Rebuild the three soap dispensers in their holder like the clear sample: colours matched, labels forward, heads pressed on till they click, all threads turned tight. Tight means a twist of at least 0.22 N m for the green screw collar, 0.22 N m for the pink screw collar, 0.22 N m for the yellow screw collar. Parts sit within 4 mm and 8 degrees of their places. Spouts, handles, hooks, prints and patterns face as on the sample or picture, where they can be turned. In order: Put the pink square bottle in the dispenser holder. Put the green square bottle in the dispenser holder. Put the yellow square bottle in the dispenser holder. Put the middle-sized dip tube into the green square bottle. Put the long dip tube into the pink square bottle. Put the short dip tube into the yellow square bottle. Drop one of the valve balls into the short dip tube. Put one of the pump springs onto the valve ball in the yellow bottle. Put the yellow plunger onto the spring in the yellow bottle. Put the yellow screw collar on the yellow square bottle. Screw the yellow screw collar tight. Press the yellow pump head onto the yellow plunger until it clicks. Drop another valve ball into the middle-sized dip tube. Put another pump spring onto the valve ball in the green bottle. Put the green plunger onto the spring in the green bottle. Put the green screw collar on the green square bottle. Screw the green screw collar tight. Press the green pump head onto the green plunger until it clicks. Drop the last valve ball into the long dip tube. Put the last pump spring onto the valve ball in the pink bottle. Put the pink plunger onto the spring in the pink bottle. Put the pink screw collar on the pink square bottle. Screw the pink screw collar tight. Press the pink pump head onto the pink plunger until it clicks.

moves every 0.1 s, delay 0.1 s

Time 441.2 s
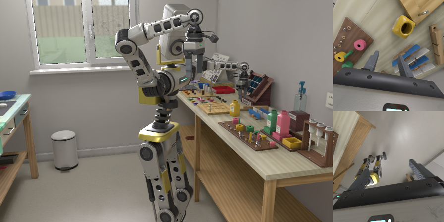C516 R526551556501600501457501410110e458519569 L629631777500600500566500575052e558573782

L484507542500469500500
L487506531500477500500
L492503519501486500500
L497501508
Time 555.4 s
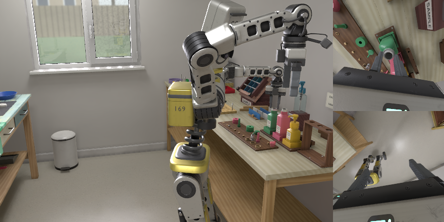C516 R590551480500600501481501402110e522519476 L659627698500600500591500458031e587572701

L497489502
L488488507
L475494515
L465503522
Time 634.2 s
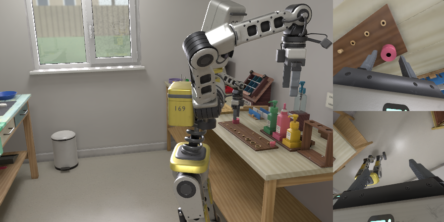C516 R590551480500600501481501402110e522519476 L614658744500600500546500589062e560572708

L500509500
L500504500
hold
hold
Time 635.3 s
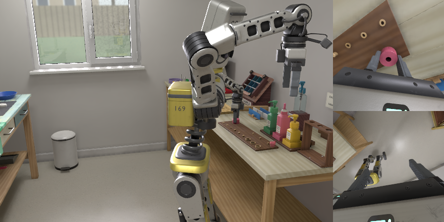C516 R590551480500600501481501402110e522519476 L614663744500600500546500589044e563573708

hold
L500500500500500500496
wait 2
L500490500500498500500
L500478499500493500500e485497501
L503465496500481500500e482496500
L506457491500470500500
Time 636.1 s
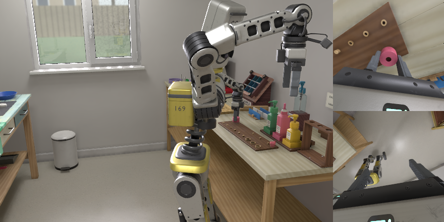C516 R590551481500600501481501402110e522519476 L614658744500600500542500591044e560572708

L509455486500465500500
L513457481500464500500
L517460477500464500500
L519464473499464500500
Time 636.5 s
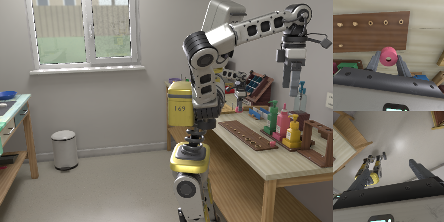C516 R590551480500600501481501402110e522519476 L618639739500600500495500600044e554569708

L521467470499464500500
L522470468500463500500e513505501
L523472466500463500500
L524474465499464500500
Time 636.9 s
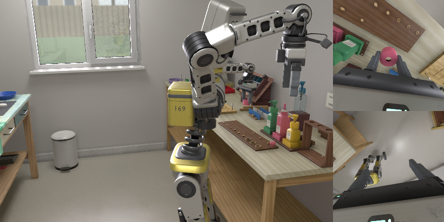C516 R590551480500600501481501402110e522519476 L626624726500600500444500583044e556569708

L525477465499464501500
L526479464500463500500
L526480463500463500500
L526482462500463500500
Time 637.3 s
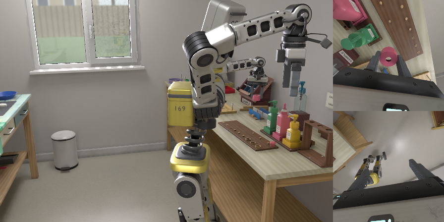C516 R590551480500600501481501402110e522519476 L637614711500600500409500542044e566571707

L527484461500463500500
L527486461500464500500
L527488461499464500500
L528491461499463500500
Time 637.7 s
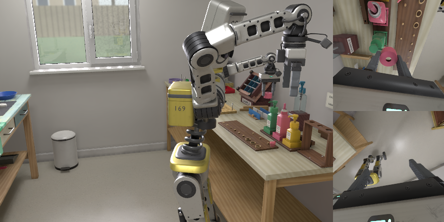C516 R590551480500600501481501402110e522519476 L649607694500600501401500489044e581574704

L528495460500463500500e535501483
L527499461500465500500e533499482
L520506471500472500500
L513511482500481499500
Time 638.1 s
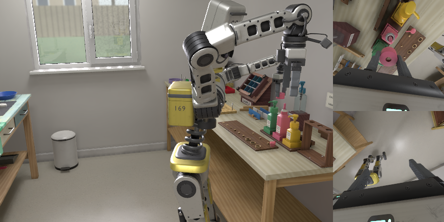C516 R590551480500600501481501402110e522519476 L661604677500600500420500440044e596574696

L506508492500490499500
hold
hold
L500500500
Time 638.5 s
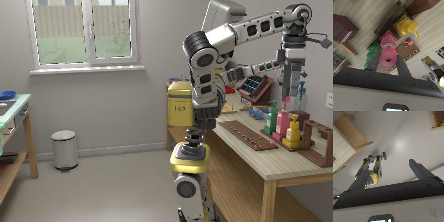C516 R590551481500600501481501402110e522519476 L664607672500600500432500426044e599575694

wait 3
L499508500
L499517500
L500522500
L500522500
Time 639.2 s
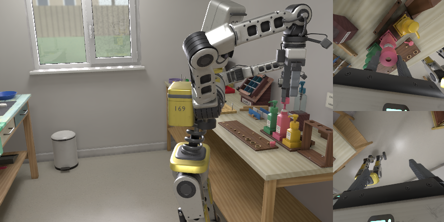C516 R590551480500600501481501402110e522519476 L664611672500600500432500427044e599576694

L500520500
L500517500
L500514500
L500512501500502500500
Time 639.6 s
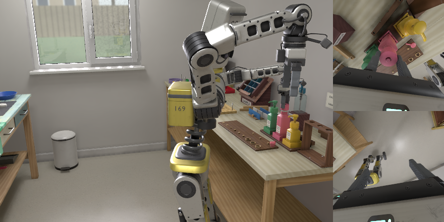C516 R590551480500600501481501402110e522519476 L664619672500600500432500427044e597578695

L500507501500514500500
L500504500500528501500
L500501499500542501500
L500502499500551500500
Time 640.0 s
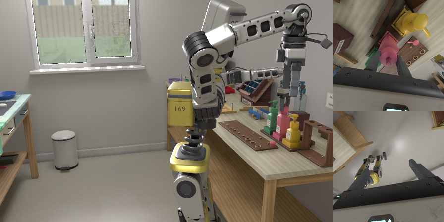C516 R590551480500600501481501402110e522519476 L664622672500600500418500442045e597579695

L500502500500556500500
L500502500500557500500
L500502499500557501500
L500502499500557501500
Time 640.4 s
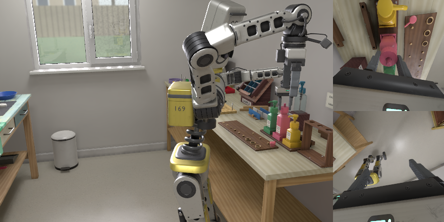C516 R590551480500600501481501402110e522519476 L664622672500600500402500518044e597579695

L500502500499557500500
L500502500499556500500
L500502499500556500500e499496501
L500502499500557500500
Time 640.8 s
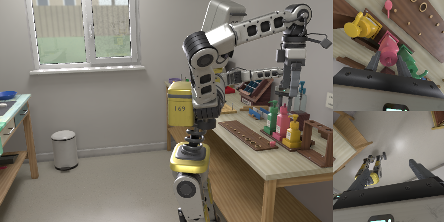C516 R590551480500600501481501402110e522519476 L664623672500600500448500585044e597579695

L500502499500557501500
L500502500500557501500
L499502500499557500500
L499502500499557500500
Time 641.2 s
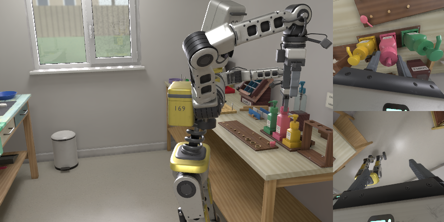C516 R590551480500600501481501402110e522519476 L664623672500600501529499596044e597578695

L499502499500557501500
L500502499500557501500
L500502499500556501500
L499502500500556501500
